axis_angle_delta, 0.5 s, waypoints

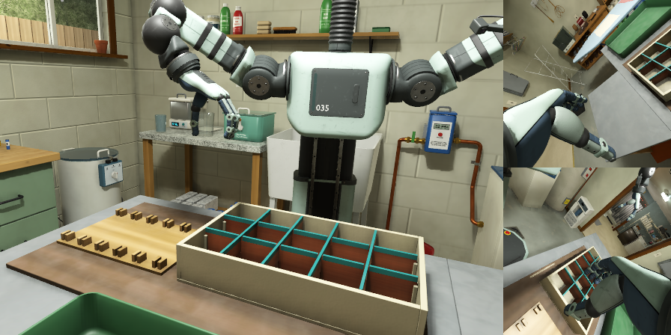R 435 -258 228, 1 1 -100, 10 99 1, 60, tips 13 3 105, 18 75 105, 3 75 105, -10 75 103. L 468 281 313, 0 0 -100, -100 0 0, 81, tips 13 10 103, 18 -89 104, 3 -89 105, -11 -90 102. Base. Camera 1095 -84 334, -96 -14 -25, -15 99 3

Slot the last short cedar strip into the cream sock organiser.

right position: -0.3 -0.5 0.3; rotation: 0.16 0.79 -0.59 0.5; gripper: 5.9; thumb: 0.0 0.0 0.0; index: 0.0 0.0 0.0; middle: 0.0 0.0 0.0; ring: 0.0 0.0 0.0
left position: 0.1 0.0 0.0; rotation: 0.63 -0.74 -0.24 0.1
base: 0.0 0.0 0.0
